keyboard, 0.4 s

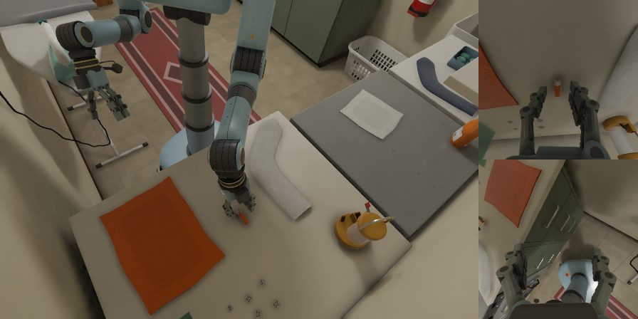R -352 622 516, 22 84 -50, -87 40 28, 104. L 57 688 260, 21 96 -17, 82 -8 57, 42. Camera 1602, 7 85 53, 100 -8 0

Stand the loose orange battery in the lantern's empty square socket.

L> f10 x8
